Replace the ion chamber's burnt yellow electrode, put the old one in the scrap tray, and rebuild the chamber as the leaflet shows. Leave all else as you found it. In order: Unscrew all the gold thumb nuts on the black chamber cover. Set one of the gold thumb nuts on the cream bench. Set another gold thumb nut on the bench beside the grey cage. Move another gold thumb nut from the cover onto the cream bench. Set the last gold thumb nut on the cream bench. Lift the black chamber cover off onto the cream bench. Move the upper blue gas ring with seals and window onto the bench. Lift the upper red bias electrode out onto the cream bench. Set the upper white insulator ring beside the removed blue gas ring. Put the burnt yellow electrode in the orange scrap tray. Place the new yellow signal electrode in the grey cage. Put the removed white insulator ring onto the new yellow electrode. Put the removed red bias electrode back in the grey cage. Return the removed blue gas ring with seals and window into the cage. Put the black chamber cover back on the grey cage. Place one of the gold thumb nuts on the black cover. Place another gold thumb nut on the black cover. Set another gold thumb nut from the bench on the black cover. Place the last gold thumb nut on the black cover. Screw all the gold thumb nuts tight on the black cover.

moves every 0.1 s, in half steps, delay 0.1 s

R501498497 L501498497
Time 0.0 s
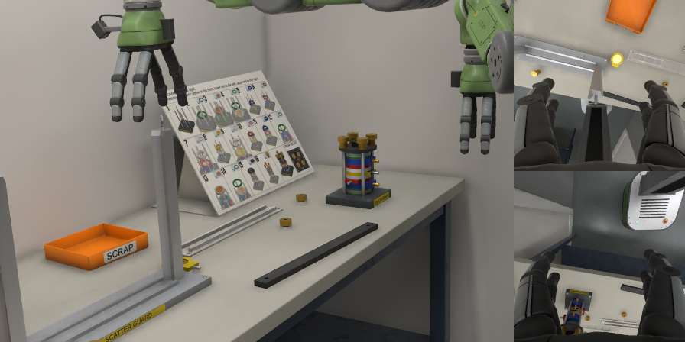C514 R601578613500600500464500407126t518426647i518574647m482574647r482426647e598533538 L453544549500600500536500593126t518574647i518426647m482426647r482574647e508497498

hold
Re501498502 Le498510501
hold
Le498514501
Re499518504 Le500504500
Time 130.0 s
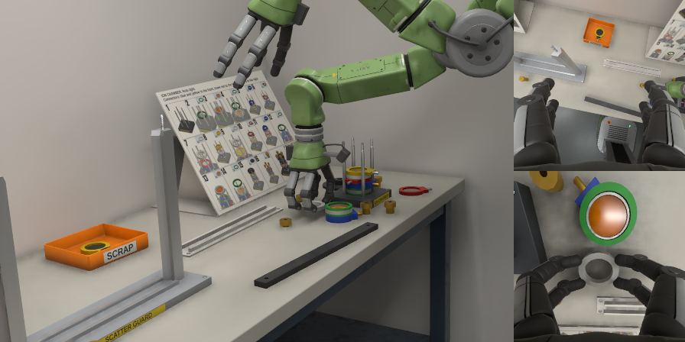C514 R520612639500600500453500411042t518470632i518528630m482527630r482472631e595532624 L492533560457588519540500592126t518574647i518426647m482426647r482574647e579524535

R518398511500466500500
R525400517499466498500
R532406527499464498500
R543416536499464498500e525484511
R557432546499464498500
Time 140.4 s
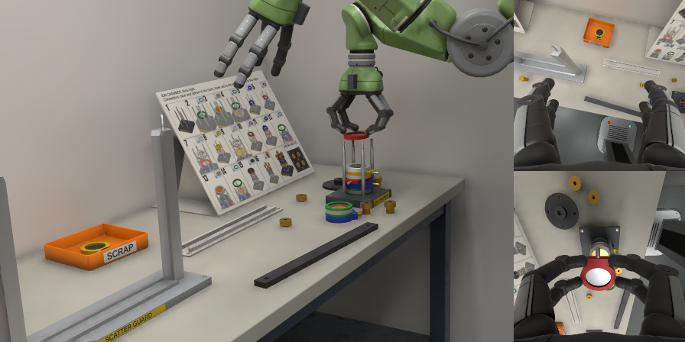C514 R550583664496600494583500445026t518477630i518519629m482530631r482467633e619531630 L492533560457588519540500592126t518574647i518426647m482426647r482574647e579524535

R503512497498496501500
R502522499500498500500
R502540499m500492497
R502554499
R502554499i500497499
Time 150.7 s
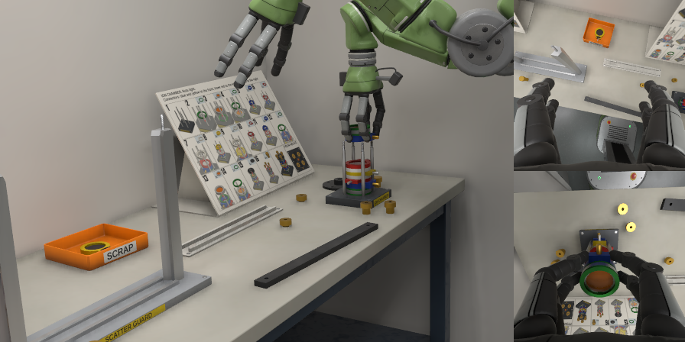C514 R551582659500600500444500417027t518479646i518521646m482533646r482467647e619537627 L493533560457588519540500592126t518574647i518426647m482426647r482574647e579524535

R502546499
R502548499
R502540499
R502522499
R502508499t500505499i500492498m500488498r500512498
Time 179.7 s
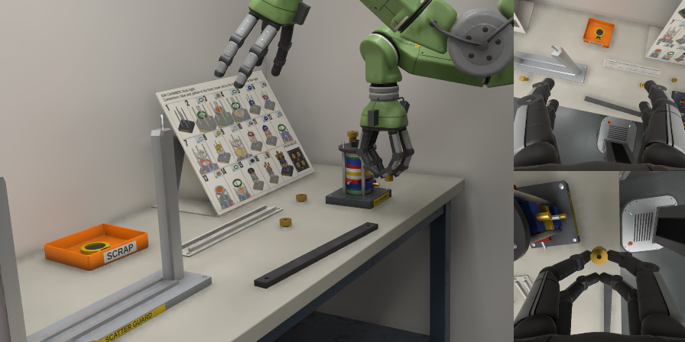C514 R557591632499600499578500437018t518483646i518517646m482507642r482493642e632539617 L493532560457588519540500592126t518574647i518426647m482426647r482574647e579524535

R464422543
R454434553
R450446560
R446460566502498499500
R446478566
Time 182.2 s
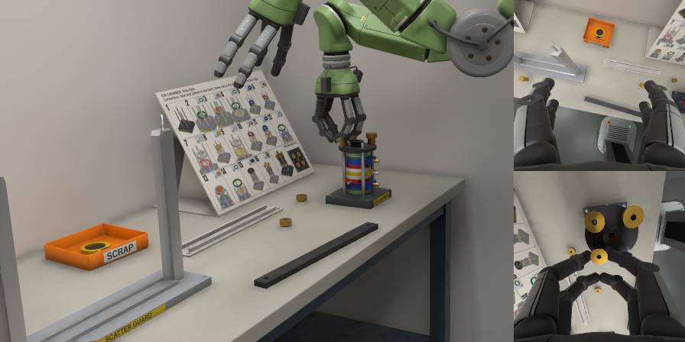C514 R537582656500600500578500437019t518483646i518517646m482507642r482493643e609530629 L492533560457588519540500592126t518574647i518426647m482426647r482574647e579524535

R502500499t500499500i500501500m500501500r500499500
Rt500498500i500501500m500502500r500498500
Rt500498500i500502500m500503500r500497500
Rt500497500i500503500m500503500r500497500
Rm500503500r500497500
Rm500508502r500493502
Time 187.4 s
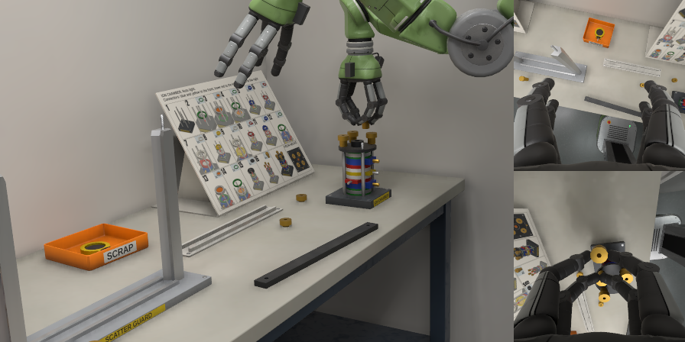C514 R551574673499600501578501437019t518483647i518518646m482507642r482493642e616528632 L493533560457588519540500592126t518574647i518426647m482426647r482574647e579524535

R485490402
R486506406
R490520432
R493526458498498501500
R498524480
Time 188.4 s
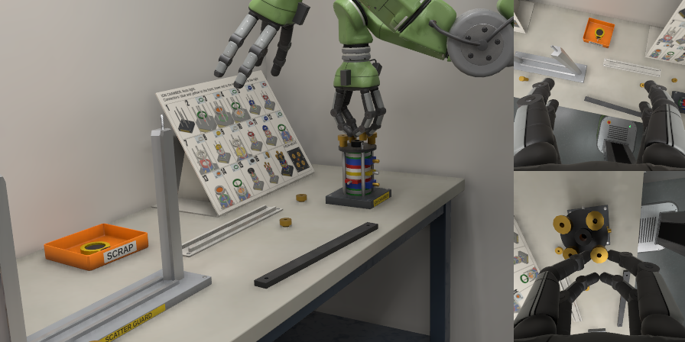C514 R547578649500600500578500438020t518482646i518518646m482510644r482490643e618532624 L493533560457588519540500592126t518574647i518426647m482426647r482574647e579524535

hold
R502502499
R501504497
R501506497
R502506499
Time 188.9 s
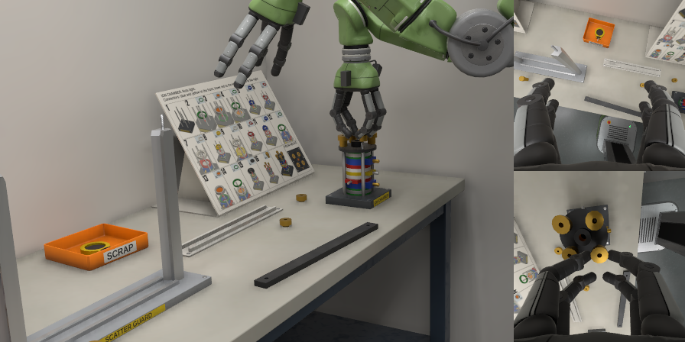C514 R547578649500600500578500438020t518483646i518519646m482513644r482487644e618532624 L492533560457588519540500592126t518574647i518426647m482426647r482574647e579524535

R502506499
R502508499
R502510499
R504508499
R504504499
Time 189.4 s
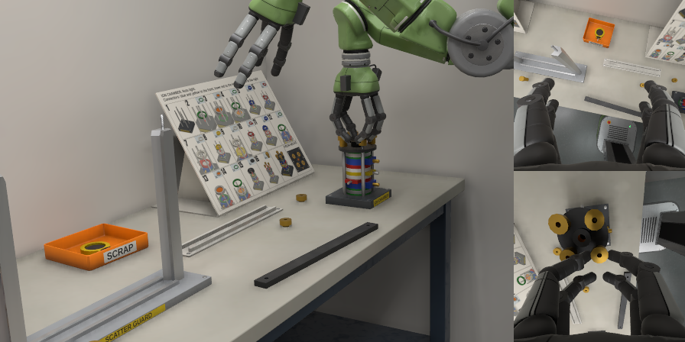C514 R547581649500600500578500438020t518483646i518519646m482513644r482487644e618533624 L492533560457588519540500592126t518574647i518426647m482426647r482574647e579524535

R504502499t500504499i500494498
R502502499t500501500i500498500
R502502499t500499500i500501500
Ri500502500m500502500r500498500
Rt500499499i500503500m500503500r500497500
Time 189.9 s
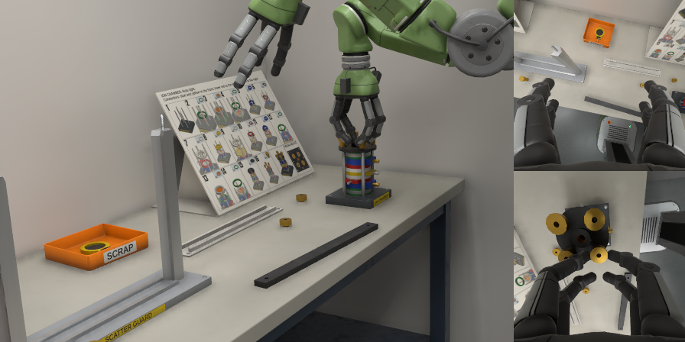C514 R547582649500600500578500438023t518481647i518519647m482513644r482487644e618533624 L492533560457588519540500592126t518574647i518426647m482426647r482574647e579524535

Rt500498500i500503500m500504500r500496500
Rt500498500
Rt500498500
R502488499m500502501r500498501
R502474499m500504501r500496501
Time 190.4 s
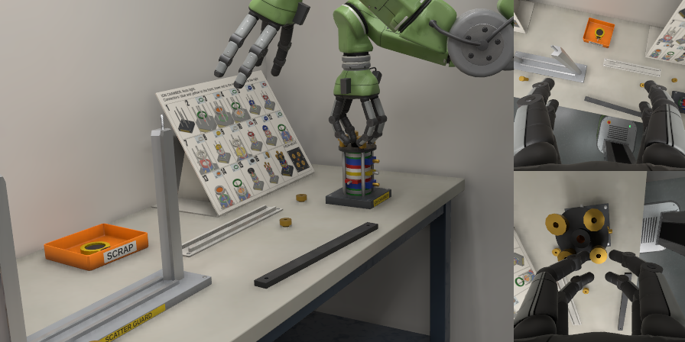C514 R547582649500600500578500438028t518478647i518522647m482517644r482483644e618533624 L493533560457588519540500592126t518574647i518426647m482426647r482574647e579524535

R505462503m500504502r500496502
R506454513502496499500t500497500i500502500m500506501r500494501
R512444536502492499500t500492500i500508500m500511501r500489501
R519444557500490500500t500487500i500513500m500515501r500485501
R522484568499488498500t500487500i500514500m500515501r500485501
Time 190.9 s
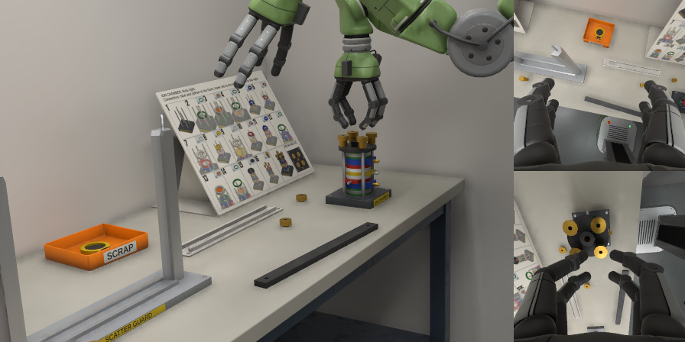C514 R548569654499600501581501441038t518473647i518526647m482526646r482474646e618527627 L492533560457588519540500592126t518574647i518426647m482426647r482574647e579524535

R519530565499488498500m500510500r500490500
R512554542500490500500i500505500
R506556517503492501500
R503546503
R499530496
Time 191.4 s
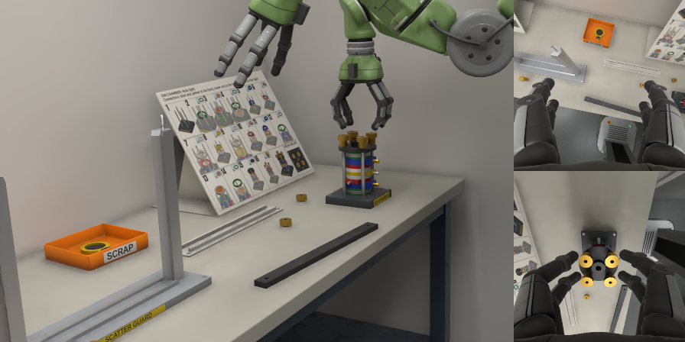C514 R552579666500600500586500449060t518462647i518538647m482538646r482462646e618531629 L492533560457588519540500592126t518574647i518426647m482426647r482574647e579524535

R486514490
R472504484
R458500476
R452498463
R469496451499500503500i500486500
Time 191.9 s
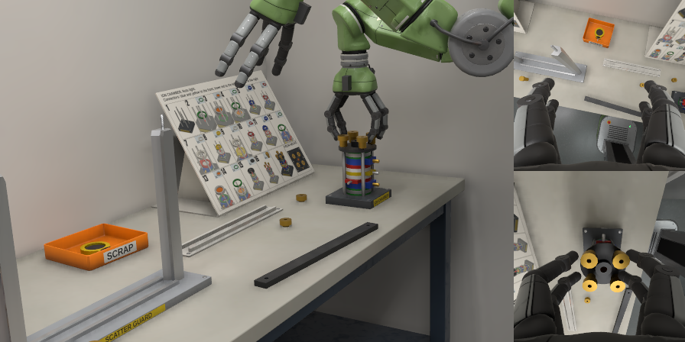C514 R546582663501600501586500449074t518462647i518551647m482545647r482462646e613531629 L493532561457588519540500592126t518574647i518426647m482426647r482574647e579524535

R495496453i500482499m500487500
R525498479i500489499m500486500
R544498511i500498500m500495500
R557498532i500502501m500499500
R560500541i500503501m500502500
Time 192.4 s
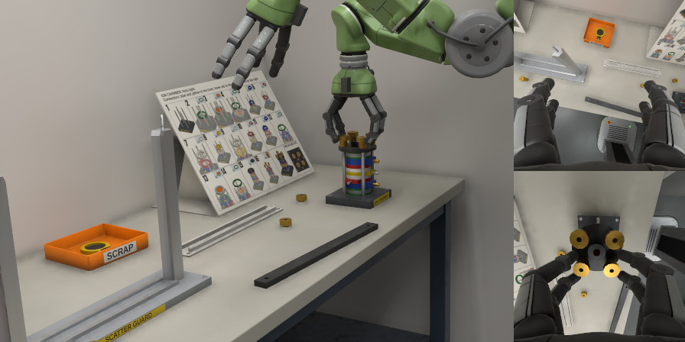C514 R548582657499600501586501450057t518462647i518535646m482536647r482454647e620533626 L492533559457588519540500592126t518574647i518426647m482426647r482574647e579524535

R537502549r500514500
R509504546t502513500r500519500
R478500518t501513500r500509500
R460498486t500504500r500502500
R447498467t500499500r500498500
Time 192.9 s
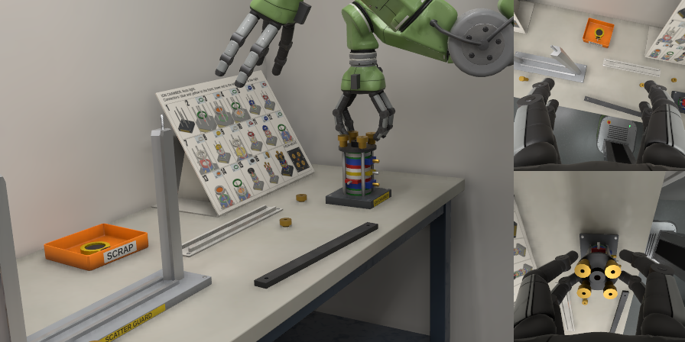C514 R551582666500600500586501449057t519464647i518537647m482538647r482465647e617532630 L493532561457588519540500592126t518574647i518426647m482426647r482574647e579524535

R446498459
R469496449
R497496453i500483499m500487500
R528498482i500491499m500487500
R547500514i500498500m500496500
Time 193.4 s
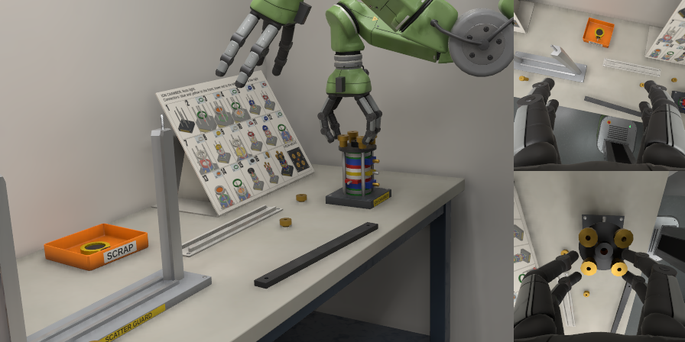C514 R544582655500600501586500450059t518462647i518537646m482539647r482463646e616532626 L492533560457588519540500592126t518574647i518426647m482426647r482574647e579524535

R557498532i500501500
R558500542i500502500m500502500
R536502551r500515500
R510502549t502512499i500501500m500501500r500520499
R480500517t501512499r500510499
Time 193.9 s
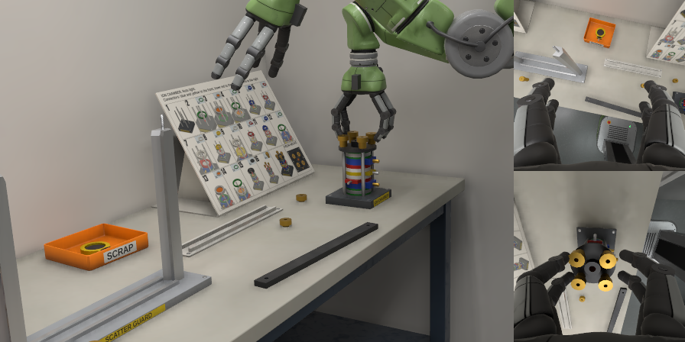C514 R553582665500600500586501450064t518457647i518538646m482538647r482459647e620532629 L492533560457588519540500592126t518574647i518426647m482426647r482574647e579524535

R459498484t500503500r500502500
R447498467r500498500
R447500460t500498500
R469498451i500488500r500498500
R497496453t500499500i500482500m500487500
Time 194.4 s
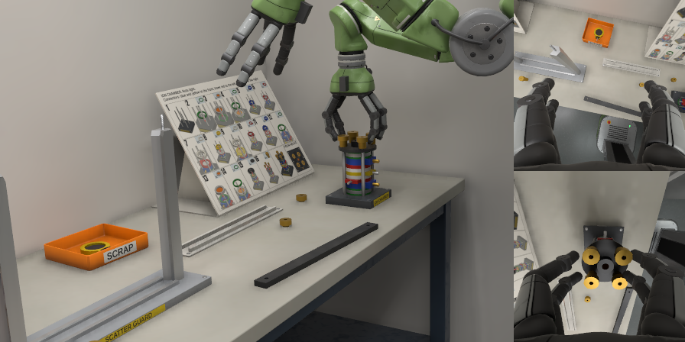C514 R544582660501600500586499450071t518463646i518549646m482550647r482463646e613531628 L494532561457588519540500592126t518574647i518426647m482426647r482574647e579524535

R525498481i500490500m500486499
R546498512i500498500m500495499
R557498532i500502500m500499500
R558500542m500502500
R535502550m500502501r500514500
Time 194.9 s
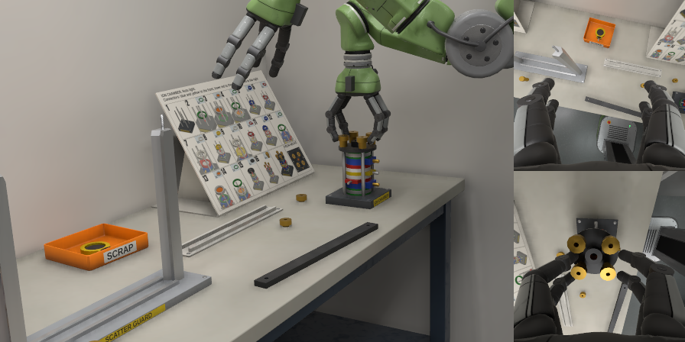C514 R550581659499600500587501451065t517456647i518537646m482536646r482447646e621533626 L492533559457588519540500592126t518574647i518426647m482426647r482574647e579524535

R509502547t502512500r500519500
R480500517t501512499r500509499
R460498486t500504500r500502500
R447498467t500499500r500498500
R449500460
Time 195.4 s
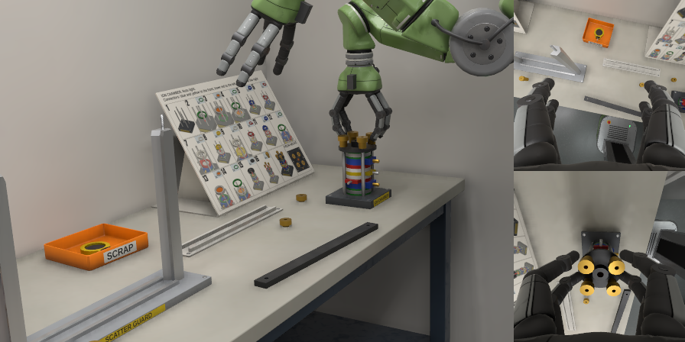C514 R548582665500600501586500449064t519464646i518544646m482538647r482465646e615531630 L493532561457588519540500592126t518574647i518426647m482426647r482574647e579524535

R471498451i500487500
R497496453i500482500m500487499
R525498481i500490500m500487499
R544498513i500498500m500495499
R557498532i500502500m500500501
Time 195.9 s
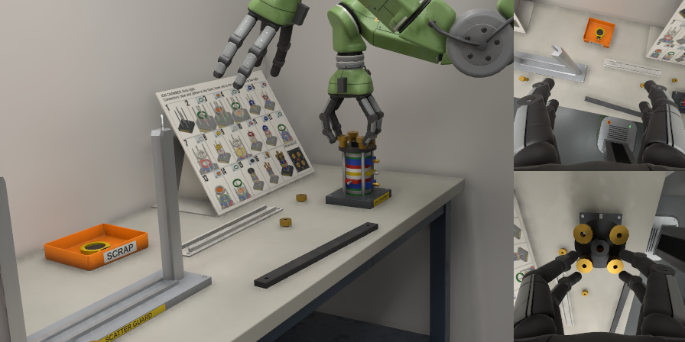C514 R546582656500600501586500449058t519462647i518535646m482537646r482463646e618533626 L492533560457588519540500592126t518574647i518426647m482426647r482574647e579524535

R558500542r500502500
R536502551r500514500
R509502547t502512500m500501500r500519500
R480500517t501512499r500509499
R460498486t500503500r500502500
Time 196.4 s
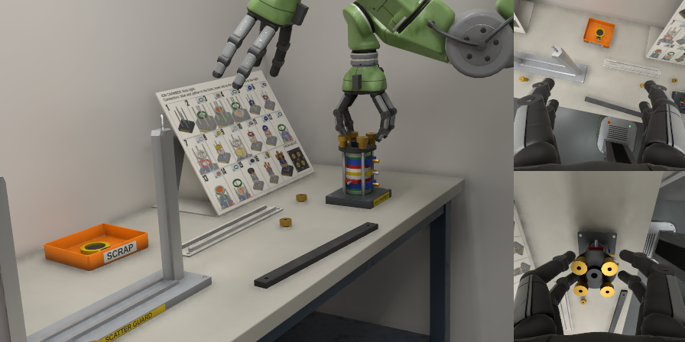C514 R552582666500600500586501449060t519461647i518537646m482538647r482463647e618532629 L493532561457588519540500592126t518574647i518426647m482426647r482574647e579524535

R447498467r500498500
R448498458t500498500
R471498449i500488500r500498500
R497496453t500499500i500482500m500487499
R525498481i500490500m500487499e532502488
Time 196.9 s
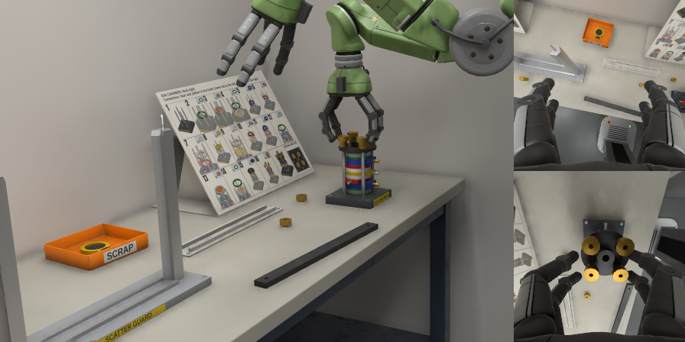C514 R544582657500600501586500450063t519462646i518541646m482544647r482463646e614532627 L493532560457588519540500592126t518574647i518426647m482426647r482574647e579524535

R544498513i500498500m500495499
R557498532i500502500m500500501
R558500542
R535502550r500514500
R509502547t502512500r500519500
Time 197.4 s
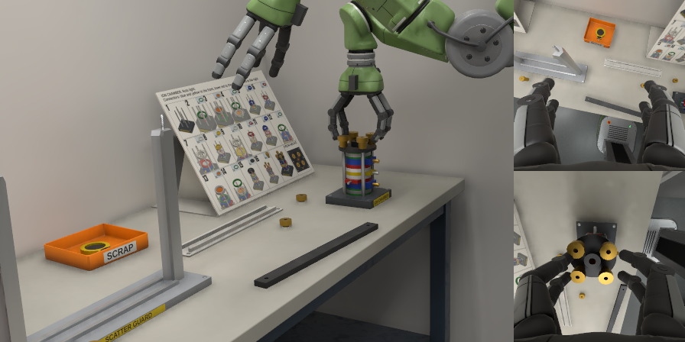C514 R552582662499600501587501450071t517450647i518537646m482538647r482451647e621532627 L491533559457588519540500592126t518574647i518426647m482426647r482574647e579524535

R480498517t501512500r500509500
R462498485t500503500r500502500
R447500467r500498500
R447500460t500498500
R469496451i500488501r500498500
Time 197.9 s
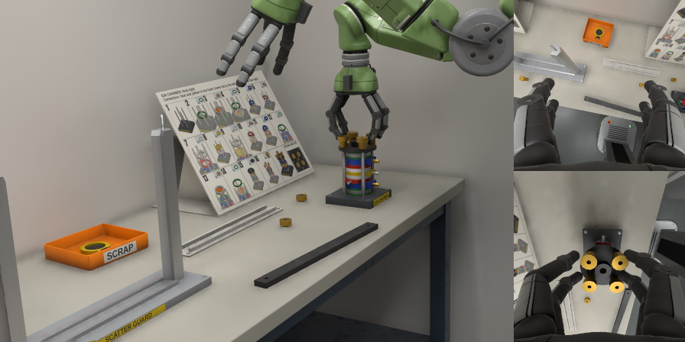C514 R546582663501600501586500449073t519463647i518552646m482545647r482464647e613530629 L493532561457588519540500592126t518574647i518426647m482426647r482574647e579524535

R495496451i500483500m500487499
R507498468i500490500m500487499
Ri500498500m500496499
R506498498m500500501
Rm500502500
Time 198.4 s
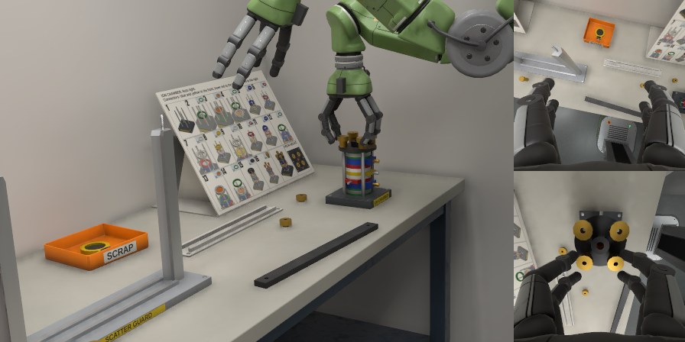C514 R544582655500600501586501449060t519462647i518538647m482536646r482462647e615531626 L492533560457588519540500592126t518574647i518426647m482426647r482574647e579524535

hold
hold
R521500512i500501500
R542500524
R553498533
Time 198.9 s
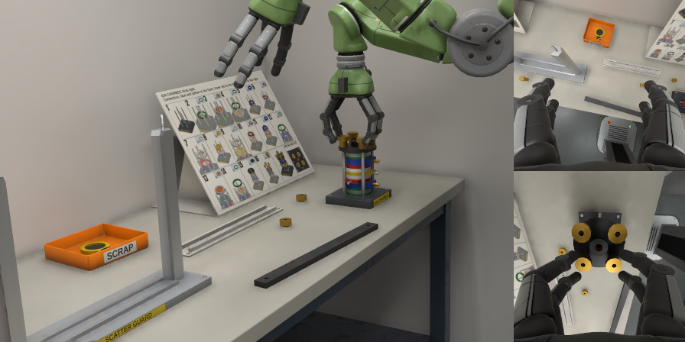C514 R547582656500600501586501449060t519462647i518538647m482538646r482462647e618532626 L492533560457588519540500592126t518574647i518426647m482426647r482574647e579524535

R555500541
R535500550r500516499
R511502547t502512499r500519499
R482498516t501512499r500509499
R460498486t500503500r500501500
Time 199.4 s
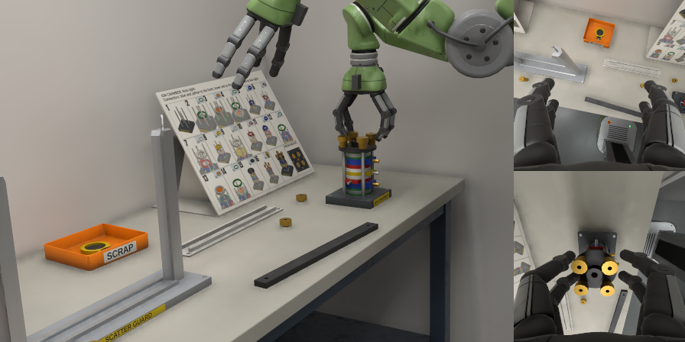C514 R552582666500600500586500449061t519462646i518538647m482538646r482464646e619531629 L493532560457588519540500592126t518574647i518426647m482426647r482574647e580524535

R446498469r500498501
R447500460t499498500i500499500r500497501
R471498451i500488500
R497496453t500499500i500482500m500487500
R525498481i500491500m500487500
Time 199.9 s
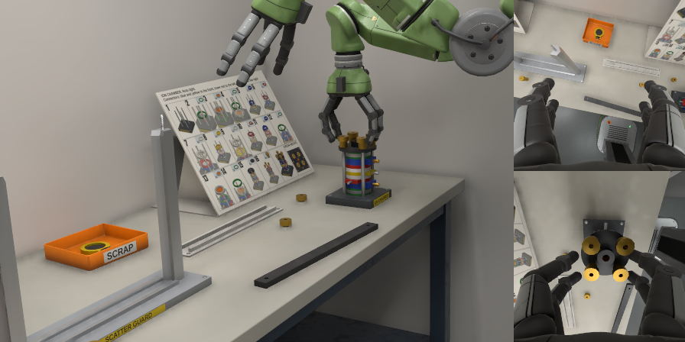C514 R544582657500600501586500450063t518462646i518541647m482544646r482463647e614531627 L493532560457588519540500592126t518574647i518426647m482426647r482574647e579524535

R546498512i500498500m500495500
R559498531i500502500m500499500
R558500542m500502500
R536502551r500515499
R509502547t502512500r500520499
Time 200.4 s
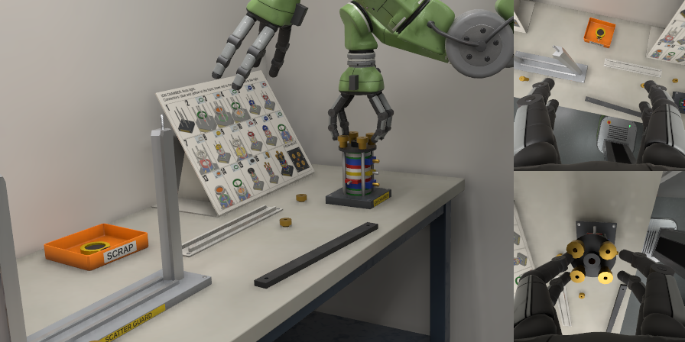C514 R552582662499600501587501451071t517450647i518538647m482537646r482451647e621532627 L491533559457588519540500592126t518574647i518426647m482426647r482574647e579524535

R480500517t501512499r500509499
R460498486t500503500r500501500
R447498467
R447498460t500498500r500497501
R469498451i500488500m500499500
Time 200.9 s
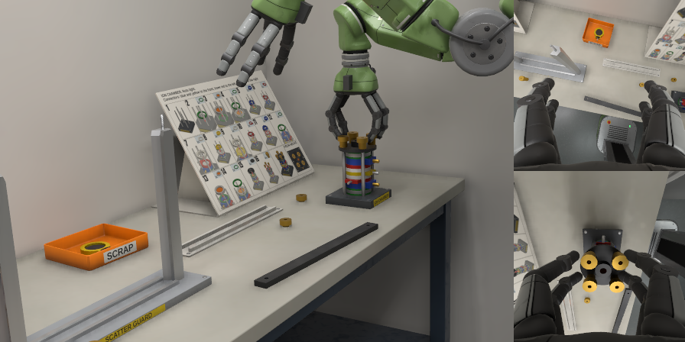C514 R546582663501600501586500449073t519463647i518552646m482545647r482463646e613530629 L493532561457588519540500592126t518574647i518426647m482426647r482574647e579524535

R497496453t500499500i500483500m500487500
R527498481m500486500
R545498515i500498500m500495500
R557498532i500501500m500499500
R557500540i500502500m500502500
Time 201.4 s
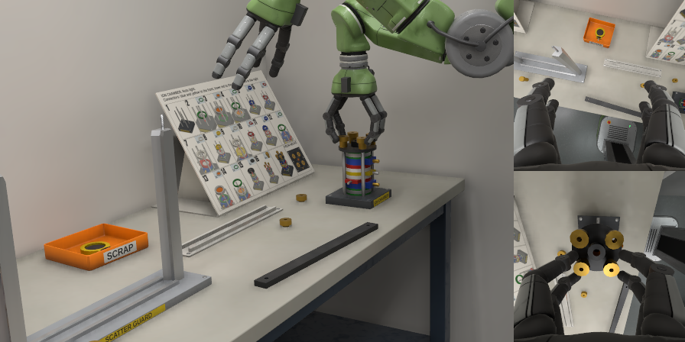C514 R548582657499600501586501450058t519462647i518536646m482536647r482454647e620532626 L492533560457588519540500592126t518574647i518426647m482426647r482574647e579524535

R535502550r500515499
R509502547t502513500r500519499
R480500517t501512499r500509499
R459498484t500503500r500501500
R447498467t500499500
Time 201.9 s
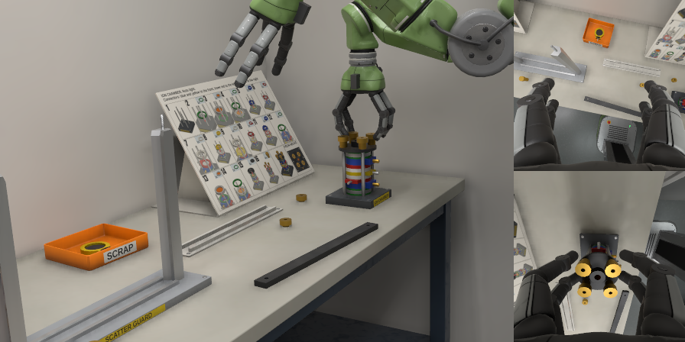C514 R551582666500600500586500449058t519464646i518537646m482538646r482465646e617531629 L493532561457588519540500592126t518574647i518426647m482426647r482574647e579524535

R447498460r500497500
R469498451i500488500r500498500
R497496453i500483500m500487500
R527498481m500486500
R544498513i500498500m500495500
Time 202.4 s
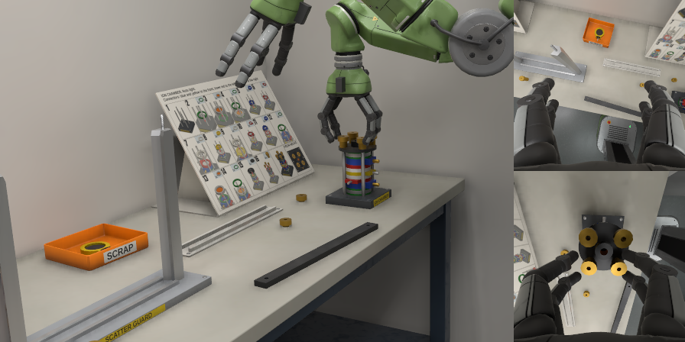C514 R544582655500600501586500449059t519462647i518538646m482539647r482462646e616532626 L492533560457588519540500592126t518574647i518426647m482426647r482574647e579524535

R557500532i500501500m500499500
R558500542i500502500m500502500
R536502551r500514500
R509504547t502512500r500519500
R480500517t501512499r500510500
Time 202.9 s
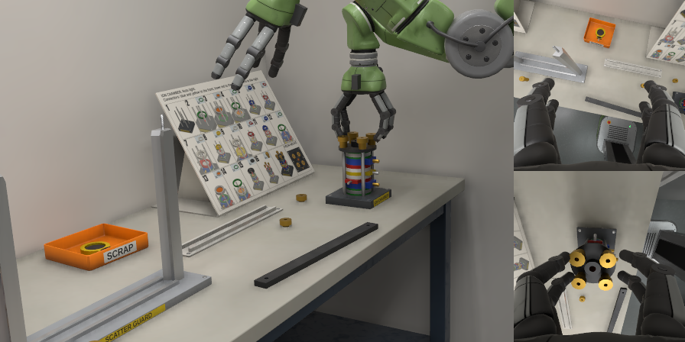C514 R553582665500600501586501450064t518458647i518537646m482537647r482459647e620532629 L492533560457588519540500592126t518574647i518426647m482426647r482574647e579524535

R460496486t500503500r500502500
R447498467t500499500r500498500
R447498460
R471498451i500487500r500498500
R497496453i500482500m500487500
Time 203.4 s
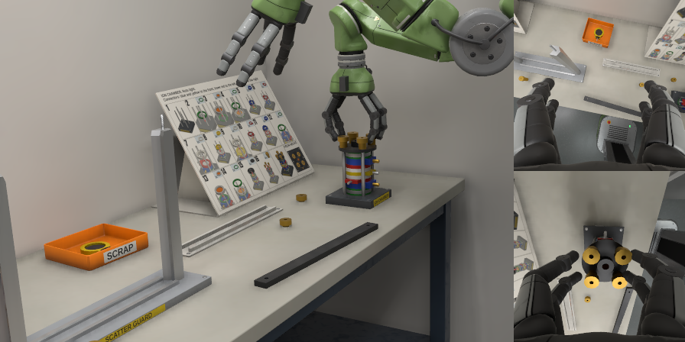C514 R544582660501600500586500450072t519462647i518550646m482550647r482463646e613531628 L494532561457588519540500592126t518574647i518426647m482426647r482574647e579524535

R525498481m500486500
R544498513i500498500m500495500
R559500531i500502500m500499500
R557500540m500502500
R535502550r500514500
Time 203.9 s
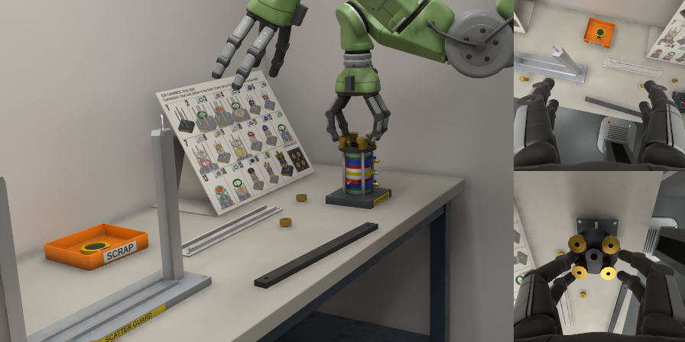C514 R550581659499600500587501451066t517455647i518537646m482536647r482447647e621533626 L492533559457588519540500592126t518574647i518426647m482426647r482574647e579524535

R509502547t502513500r500519500
R480500517t501512499r500510499
R460498486t500503500r500502500
R447500467t500499500r500498500
R447498460
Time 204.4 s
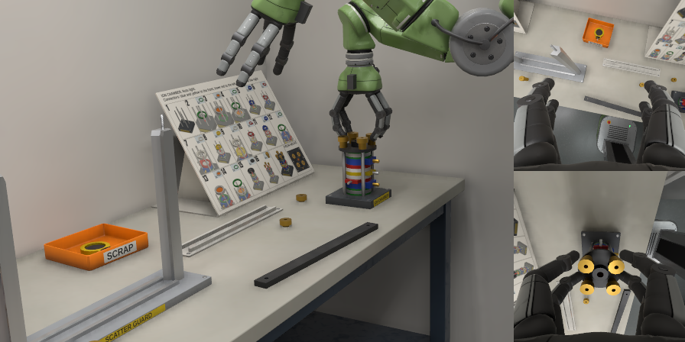C514 R548582665500600501586500449064t519464646i518544646m482538647r482465646e615531630 L493532561457588519540500592126t518574647i518426647m482426647r482574647e579524535

R471496451i500488500r500498500
R497496453i500482500m500487500
R525500481i500490500m500486499
R544500513i500498500m500495500
R559498531i500502500m500499500
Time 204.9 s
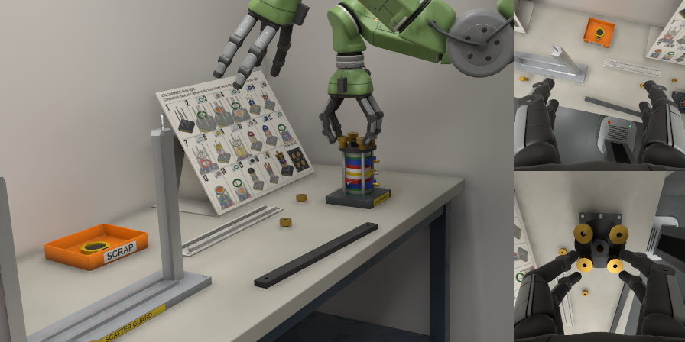C514 R546582656500600501586501449057t519462647i518535646m482536646r482462646e618532626 L492533560457588519540500592126t518574647i518426647m482426647r482574647e579524535

R560498541m500502500
R536502551m500502500r500515500
R509502547t502513499r500520499
R480498517t501512499r500510499
R460498486t500503500r500502500
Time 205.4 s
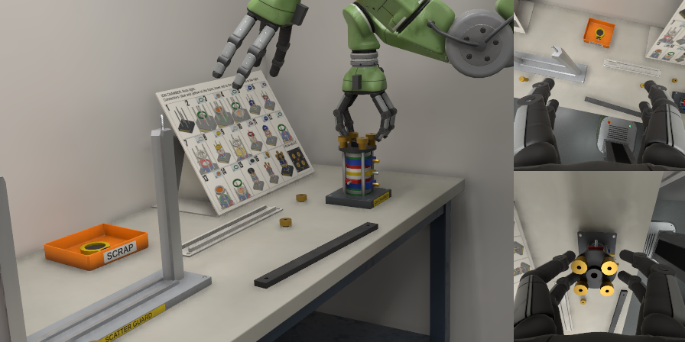C514 R552582666500600500586501449060t519462646i518538646m482538646r482464646e618532629 L493532561457588519540500592126t518574647i518426647m482426647r482574647e579524535

R447500467t500499500r500498500
R447500460
R469496451i500488500r500498500
R497496453i500483500m500487500
R527500481i500490500m500486499
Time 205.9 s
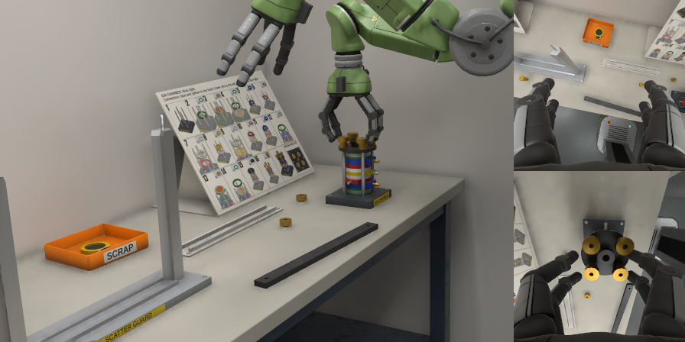C514 R544582657500600501586500450063t519462646i518541646m482544647r482463646e614531627 L493532560457588519540500592126t518574647i518426647m482426647r482574647e579524535

R547500514i500498500m500495500
R557498532i500501500m500500501
R558498542i500502500m500502500
R536500551t500502500m500502500r500515500
R512502551t502512500r500520500
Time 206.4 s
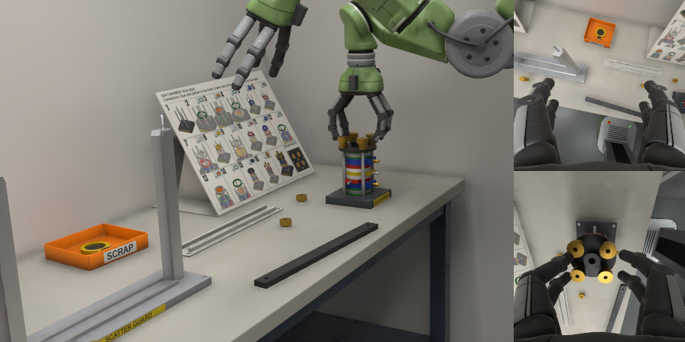C514 R552581662499600501587501450071t518450646i518537646m482537647r482451646e621533627 L491533559457588519540500592126t518574647i518426647m482426647r482574647e579524535

R499500530t501512500r500510500
Rt500503500r500502500
hold
Rt500498500
R500500500
